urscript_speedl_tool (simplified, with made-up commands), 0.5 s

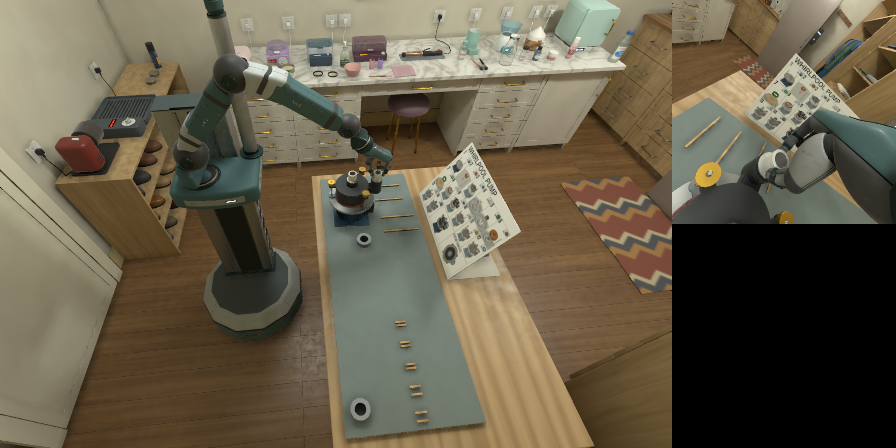R 148 814 885, 0 100 0, 100 0 -1, 13, tips 16 26 124, 16 64 125, 7 45 63. Base. Camera 1921, 0 78 63, 100 0 0

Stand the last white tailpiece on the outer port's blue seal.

speedl(in_tool([-0.001, -0.002, -0.003, 0.00, 0.00, 0.01]), a=5)
rq_move(255)
set_thumb([0.000, 0.000, 0.000])
set_index([0.000, 0.000, 0.000])
set_middle([0.000, 0.000, 0.000])
set_base([0.000, 0.000, 0.000])
